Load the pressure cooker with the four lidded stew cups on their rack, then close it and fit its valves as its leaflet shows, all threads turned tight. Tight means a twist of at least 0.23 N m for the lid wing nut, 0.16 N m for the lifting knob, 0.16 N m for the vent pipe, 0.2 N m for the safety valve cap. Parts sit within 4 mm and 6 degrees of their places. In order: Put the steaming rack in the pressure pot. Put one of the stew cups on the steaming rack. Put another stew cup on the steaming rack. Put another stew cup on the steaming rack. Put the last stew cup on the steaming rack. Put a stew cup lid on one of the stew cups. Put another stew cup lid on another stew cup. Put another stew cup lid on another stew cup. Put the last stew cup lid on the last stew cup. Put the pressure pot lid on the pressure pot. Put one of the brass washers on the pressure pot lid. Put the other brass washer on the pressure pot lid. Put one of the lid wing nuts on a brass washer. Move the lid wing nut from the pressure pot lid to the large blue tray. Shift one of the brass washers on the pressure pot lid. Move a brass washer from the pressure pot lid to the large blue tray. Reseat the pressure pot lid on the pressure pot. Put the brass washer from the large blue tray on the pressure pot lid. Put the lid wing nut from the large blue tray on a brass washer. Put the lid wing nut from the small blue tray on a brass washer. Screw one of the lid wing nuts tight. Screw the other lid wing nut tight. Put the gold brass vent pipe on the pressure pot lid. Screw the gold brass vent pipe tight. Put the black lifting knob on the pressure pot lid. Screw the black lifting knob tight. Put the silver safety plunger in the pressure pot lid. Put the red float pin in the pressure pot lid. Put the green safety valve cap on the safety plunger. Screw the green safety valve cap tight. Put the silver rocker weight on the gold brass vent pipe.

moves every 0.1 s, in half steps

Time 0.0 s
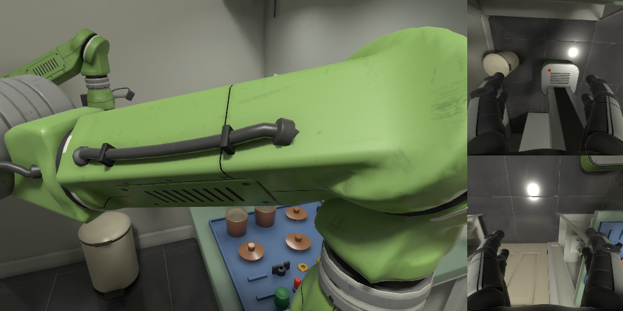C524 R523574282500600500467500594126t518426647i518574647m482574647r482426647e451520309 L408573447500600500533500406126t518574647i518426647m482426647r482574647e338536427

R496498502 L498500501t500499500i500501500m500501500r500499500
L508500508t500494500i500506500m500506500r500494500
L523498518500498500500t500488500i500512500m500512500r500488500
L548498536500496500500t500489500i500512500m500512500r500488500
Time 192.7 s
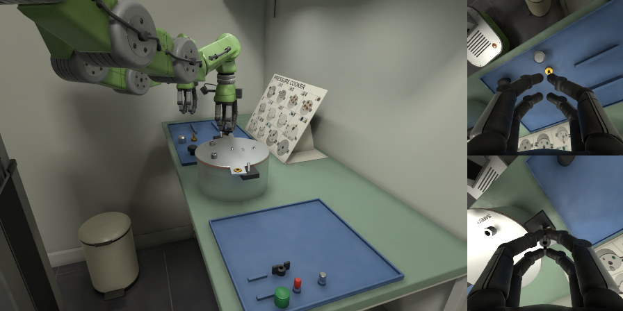C524 R494577485500600500528500596000t518493645i518508646m482507646r482492646e467515413 L452578544500600500518500598005t519510647i518489647m482489647r482511646e419535476

R498496494t500499500i500500501m500501500r500500501
Rt500499500i500501500r500499500
Rt500498499i500501499m500501499r500499499
R498496496t500499499i500501499m500501499r500498499
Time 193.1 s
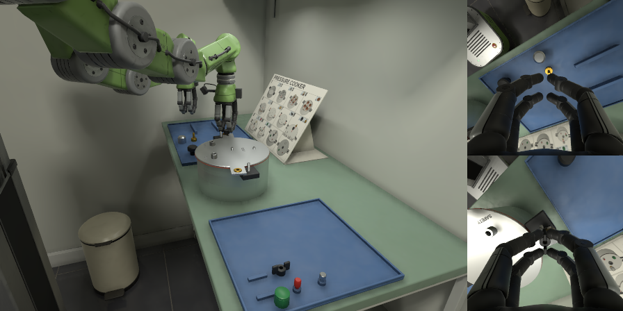C524 R494577485500600500528500596004t518490646i518510647m482510647r482490646e467515412 L452578544500600500518500598005t519510647i518489647m482489647r482511646e419535476

R498492496t500495500i500506500m500506500r500495500
R498488496t500488501i500513500m500513500r500487500
R499476494t500488501m500513500
R503466486m500509500r500491500
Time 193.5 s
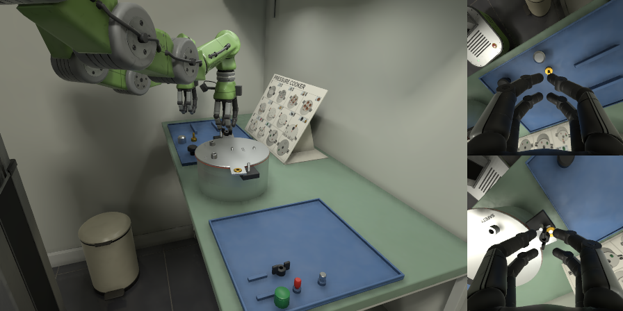C524 R494574485500600500528500596028t518478646i518522646m482522646r482479646e467515412 L452578544500600500518500598005t519510647i518489647m482489647r482511646e419535476

R514462457
R527468425
R536482396
R544492379
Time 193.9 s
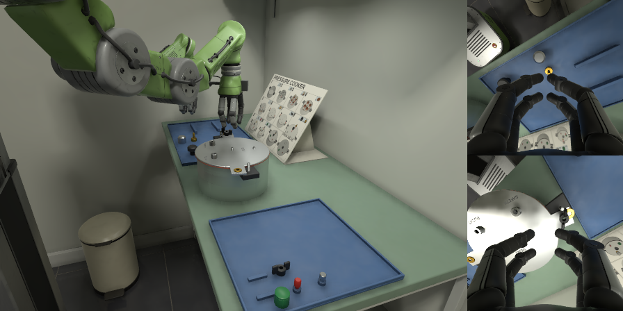C524 R498569473500600501528499596031t518477646i518524646m482524646r482476646e468524403 L452578544500600499518500598005t519510647i518489647m482489647r482511646e419535476

R545502372
R546504374
R546508374
R547508376
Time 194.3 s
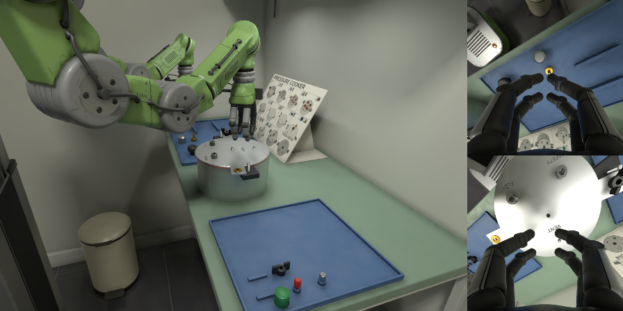C524 R508570444500600501528499596031t518476646i518524646m482524646r482476646e468533385 L452578544500600499519500598005t519510647i518489647m482489647r482511646e419535476

R547510376
R546512374
R547516371
R548518373
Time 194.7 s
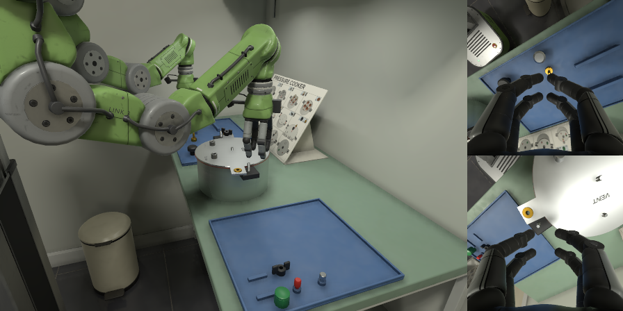C524 R516572422500600501528499596031t518476646i518524646m482524646r482476646e466537369 L452578544500600499518500598005t519510647i518489647m482489647r482511646e419535476

R547520376
R545520376
R541520387
R535518404
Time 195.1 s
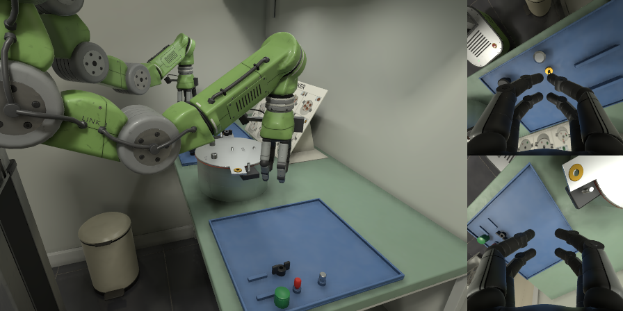C524 R525576398500600501528499596031t518476646i518524646m482524646r482476646e464540358 L452578544500600500518500598005t519510647i518489647m482489647r482511646e419535477

R526514428
R516510452
R509504475
R501502491
